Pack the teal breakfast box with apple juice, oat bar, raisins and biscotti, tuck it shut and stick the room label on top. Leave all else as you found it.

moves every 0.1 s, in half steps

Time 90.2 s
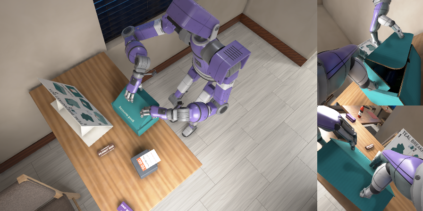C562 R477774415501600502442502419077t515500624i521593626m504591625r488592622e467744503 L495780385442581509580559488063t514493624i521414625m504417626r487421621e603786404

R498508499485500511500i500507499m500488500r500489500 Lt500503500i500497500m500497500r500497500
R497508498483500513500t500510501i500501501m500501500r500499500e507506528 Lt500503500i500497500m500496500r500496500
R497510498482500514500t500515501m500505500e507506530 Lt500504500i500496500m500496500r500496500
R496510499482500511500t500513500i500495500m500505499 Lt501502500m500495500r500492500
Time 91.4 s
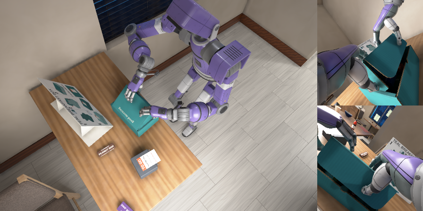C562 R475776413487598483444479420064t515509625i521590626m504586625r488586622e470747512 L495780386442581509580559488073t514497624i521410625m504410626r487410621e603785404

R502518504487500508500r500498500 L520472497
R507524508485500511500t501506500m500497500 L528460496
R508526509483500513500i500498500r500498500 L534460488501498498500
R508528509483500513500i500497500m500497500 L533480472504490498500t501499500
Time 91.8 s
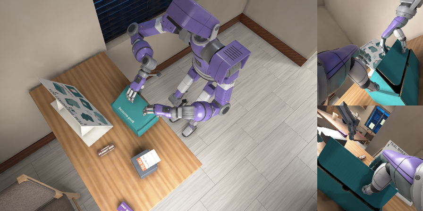C562 R476780414480594472446466423061t514511625i521589626m504586625r488584622e474750518 L501772384442581508580559489073t514497624i521410625m504410626r487410621e605785402

R508528509486500509500m500496500 L531506451510480497500
R507524508490500507500t501505500r500499500 L529528430516470495500
R506518505494500505500 L527536426518468493500
R503512502496500502500 L517524453511480495500
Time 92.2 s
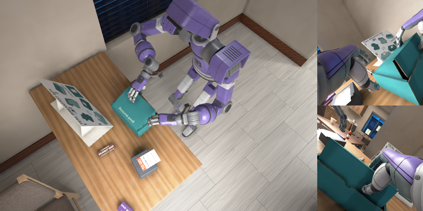C562 R477784415475590466448457426061t515512625i521588626m504586625r488583622e478753522 L507777371444582506582556511072t515497624i521410625m504410626r487410621e608785405

hold
hold
hold
R502502511t501503500i500498500m500497500 L512518464507484498500t500495500i500504500m500504500r500504500e506500505
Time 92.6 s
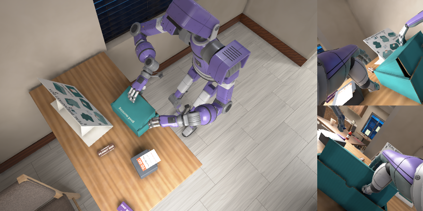C562 R477784416475590465448457426061t515512625i521588626m504586625r488582622e478753523 L507778370444582505582555513072t515496624i521410625m504410626r487410621e609785405

R505502521t500501500i500499500m500499500 L525536429512468497500t500490500i500510500m500509500r500510500e509502512
R508508526t500499500i500501500m500501500r500501500 L534548413502464507500t500487500i500512500m500512500r500512500
R514514525t499496500i500502500r500502500 L537548416485464521500t500488500i500512500m500512500r500512500e531500543
R515520521t500496500i500502500m500502500r500503500 L535546419473464527500t500495500i500502500m500501500r500505500e542494538
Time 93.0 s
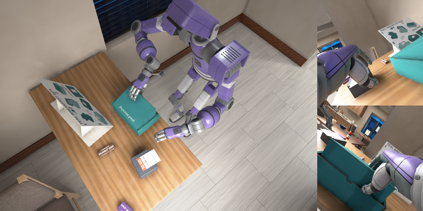C562 R479785420475590465448457427064t515511625i521591626m504589625r488584622e480752527 L514787351437577489572562531045t515483624i521423625m504423626r487423621e612785410

R515524516t500496500i500502500m500501500r500503500 L531546421470464527500t500501500i500501500m500502500r500501500e542492521
R513524512t500490500i500506500m500505500r500510500 L519536434473470523500t500498500i500502500m500502500r500501500e530492497
R510522510t500485500i500512499m500511500r500512499 L505526449480478517500t500494499i500506499m500505499e523492475
R507518508t500485499i500513497m500513499r500515499 L495518456484484515500t500499500i500502500m500502500e516490462
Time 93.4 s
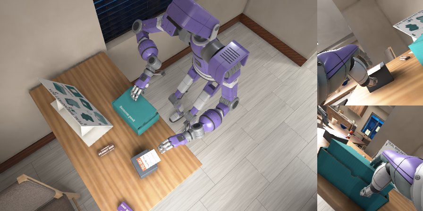C562 R482789423475590465448457427087t515499625i521602625m504599625r488595622e482753530 L517793338431563465555577531039t515480624i521426625m504425625r487424621e619783410

R507524508t500490499i500510496m500511499r500509500 L489516465487488511500t500496500i500502500m500502500e491500478
R507528508i500503499 L483510473491490508500t500501500i500499500m500500501e457512511
R505530506 L484504488m500501500
R504528505i501500500m500499501 Li500499500
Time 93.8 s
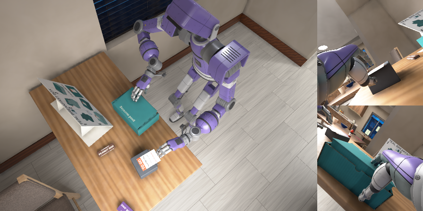C562 R483794424475590465448457427096t515492624i521608623m504608624r488603622e483754531 L514794333430558458549582530039t515480624i521426625m504426626r487425622e614784409

R502520501m500498501r500499500 Lm500500499
R500514500i500498501m500496501
R500510500i500498501m500495501
R500510500m501494501r500499500 L498500499
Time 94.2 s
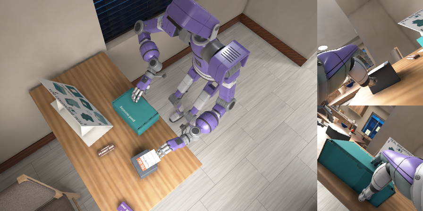C562 R483796424475590465448457426096t515492624i521607624m504607625r488603622e484755531 L514794333430558458549582530040t515480624i521425625m504426625r487425621e614785409

Rm501494501
Rm500493501
Ri500499500m500493501
Rm500492501
Ri500499500m500492501
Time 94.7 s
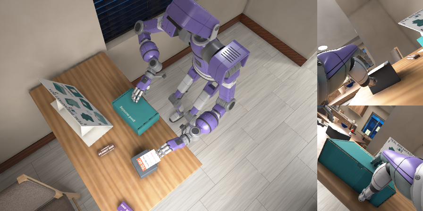C562 R483796424475590465448457426096t515492624i521606624m504605625r488602622e485755531 L514794333430558458549582530040t515480624i521425625m504426625r487425622e614784409

Rm500491501
Rt500502500i500497501m500493501r500499500 Lr500501500
R500490503t500508500i500489501m500492500r500493500 L491502496t500496500i500504500m500504500r500505500
R502472504t500513500i500484501m500488500r500488500 L481502489
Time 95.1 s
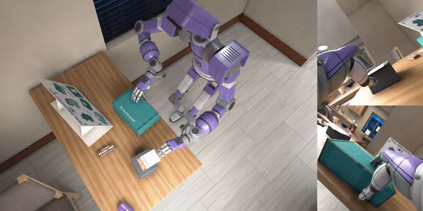C562 R483796424475590465448457426092t515495624i521601625m504601625r488600622e484755531 L513795333430558458549582530039t515480624i521426625m504426625r487426622e614785408

R493446502507498500500t500513500i500487500m500488500r500488500e473472493 L473502485i500504500m500504500r500505500
R480426500516496499500t500513500i500488500m500488500r500488500e457458484 L473504485t500497500i500504500m500504500r500505500
R456420495530494500500t500513500i500487500m500488500r500488500e445446467 L480504490i500504500m500504500r500505500
R434424489542492501500t500508500m500488500r500489500e437440447 Lt500497500i500504500m500504500r500505500
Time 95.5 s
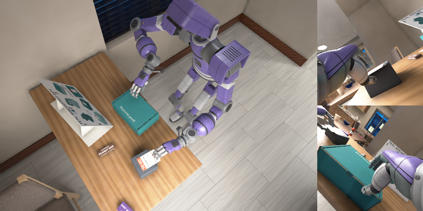C562 R479783425476594474449465421058t515511624i521583625m504585625r488584622e477747528 L508795330430558458549582530029t515476624i521432625m504432625r487433622e609785406

R421434482542484501500t500505500i500495500m500495500r500495500 Lt500497500i500504500m500504500r500505500
R418448480532476496500t500502500i500498500m500495500r500497500 Lt500497500i500504500m500504500r500505500
R425472480509466492500t500503500i500498500m500501500 Lt500497500i500504500m500504500r500505500
R434498479485458489500t500499500i500499500m500499500 Lt500497500i500504500m500504500r500505500
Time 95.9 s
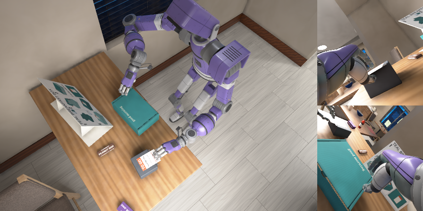C562 R463772421480598491463484408047t515516624i521577625m504578625r488578622e468735522 L508795330430558458549582530021t515473624i521436625m504437625r487439622e609785405

R446514483471454489500t500502500i500498500m500499500 Lt500497500i500504500m500504500r500505500
R458518486465454490500t500499500i500501500 Lt500496500i500504500m500504500r500505500
R467516488467458491500t500501500i500501500 Li500504500m500504500r500505500
R473514490470466493500i500501500 Lt500496500i500504500m500504500r500505500
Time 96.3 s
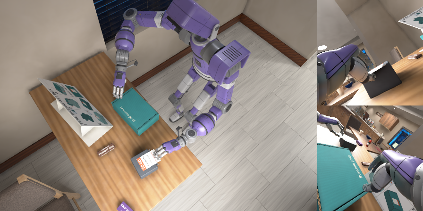C562 R454775417493594467491467406046t515517624i521577625m504577625r488577622e469731528 L508795330430558458549582530012t516469624i521441625m504442625r487445622e609785405

R474514491474472495500e505522494 Lt499496500i500505500m500504500r500504500
R479512492478478496500 Lt499496500i500505500m500504500
R486510492482482497500 Lt500496500i500505500m500505500
R492504494488488499500 Lt500496500i500504500m500504500
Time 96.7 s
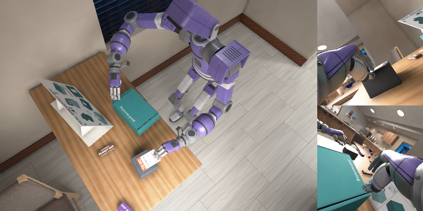C562 R450776414503588452505452412045t515517624i521577625m504577625r488577622e471737527 L508795330430558458549582530003t515465624i521446626m504446625r487449622e609785405

Lt500499500m500501500r500501500
Lt501493498i500503498m500501499r500503500
L500500500500498500500t501487495i499506497m500503498
Lt502483494i499509496m501504498
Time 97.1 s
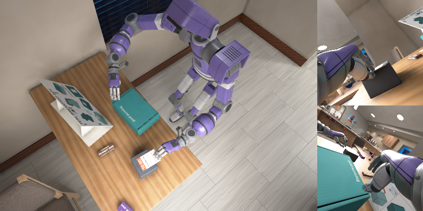C562 R449777414504587450507450414045t515517624i521577625m504577625r488577622e471739526 L508795330430558458549582530000t515463624i521448625m504447625r487450622e609785405

L500502500r501504498
Lm501505498r501505498
hold
L500504500500500500500
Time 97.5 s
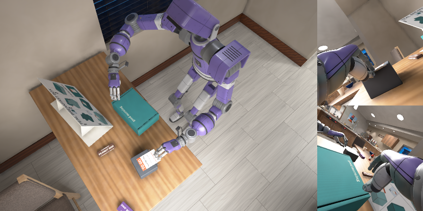C562 R449777414504587450507450414045t515517624i521577625m504577625r488577622e471738526 L508795330430557457549582530000t515462624i521449625m505448625r487450622e609785406

Le507496490
hold
Rt500505500i500495500m500495500r500495500 L503494500e533486465
L504478501
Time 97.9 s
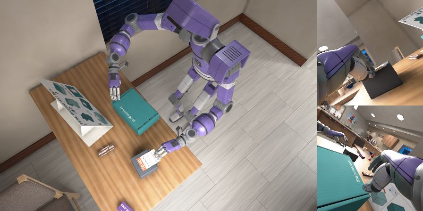C562 R449777414504587450507450414044t515518624i521576625m504576625r488577622e471738526 L508794330430557457549582530000t515461624i521449625m505448625r487450622e611784403

Ri500495500m500495500r500495500 L508458503
Rt500504500i500495500m500495500r500495500 L510448507
Rt500504500i500495500m500495500r500495500 L511446508e562430406
Rt500504500i500495500m500495500r500495500 L513440509e547434426
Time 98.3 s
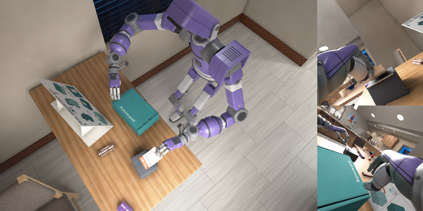C562 R450777414504587450507450414031t515523624i521569625m504569625r488570622e471738526 L510785331430557457549582530000t515459623i521449625m505449625r488454621e625772384

Rt500504500i500495500m500495500r500495500 L515432511e540434435
Rt500504500i500495500m500495500r500495500 L518426513e536434444
Rt500504500i500495500m500495500r500495500 L506432529t501489496i500509497m500504498e523448455
Rt500504500i500495500m500495500r500495500 L488444551499502502500e501472471
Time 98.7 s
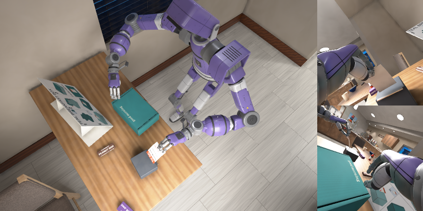C562 R450777414504587450507450414021t515528624i521563625m504563625r488563622e471738526 L513770334430557457549582530000t515459623i521449625m505449625r488455620e633759372

Rt500505500i500495500m500495500r500495500 L468464574492498507500e475522507
Rt500505500i500495500m500495500r500495500 L455478588482494514500e454570548
Rt500505500i500495500m500495500r500495500 L448490598476492519500e439598587
Rt500505500i500495500m500495500r500495500 L444492603471490526500e429598607
